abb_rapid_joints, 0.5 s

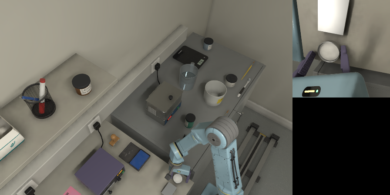R joints 29 22 22 141 13 36 31, 347 12 866, -14 35 -93, 93 37 0, 72. Torso joints 464. Camera 169 461 2176, 37 -47 -80, -79 -61 0
MoveAbsJ [28.5,22.5,21.8,140.8,12.7,36.0,31.4], vmax, fine, tool0;
g_MoveTo 72.0;
Set_torso [463.9];

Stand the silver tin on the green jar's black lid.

MoveAbsJ [28.5,22.3,21.9,141.0,12.8,36.0,31.5], vmax, fine, tool0;
g_MoveTo 45.5;
